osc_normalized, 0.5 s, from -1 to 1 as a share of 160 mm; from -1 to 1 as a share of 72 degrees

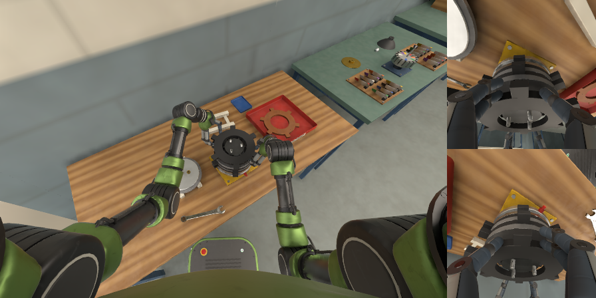R 518 -162 978, 18 31 -93, -93 37 -6, 59, tips 0 -39 145, 12 37 147, -12 37 147. L 621 19 975, -18 -33 -93, 80 -60 5, 59, tips 0 38 145, 12 -37 147, -12 -37 146. Base. Camera 103 -3 1718, 52 -2 -85, -3 -100 0

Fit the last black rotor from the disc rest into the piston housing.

[0.000, -0.002, -0.009, 0.004, 0.001, 0.003, 0.06, 0.000, -0.012, -0.003, 0.000, 0.012, 0.002, 0.000, 0.010, -0.003, 0.001, 0.001, -0.008, -0.001, 0.003, -0.002, 0.07, 0.000, 0.007, 0.001, 0.000, -0.009, 0.004, 0.000, -0.010, 0.008, 0.000, 0.000, 0.000]
